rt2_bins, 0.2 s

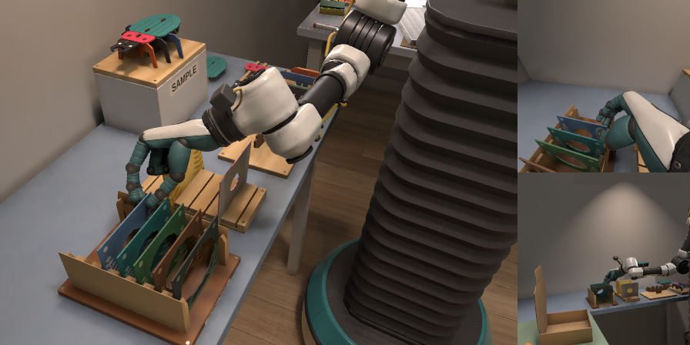R 537 -422 103, 65 -7 -76, 4 -99 12, 8, tips 15 35 123, 24 58 125, 6 57 125, -10 43 56, -22 42 51. Base. Camera 866 -88 540, -68 -32 -65, -46 89 4

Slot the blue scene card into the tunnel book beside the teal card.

0 127 129 144 128 130 130 225 128 128 128 128 129 128 128 130 128 128 127 129 128 128 128 128 128 128
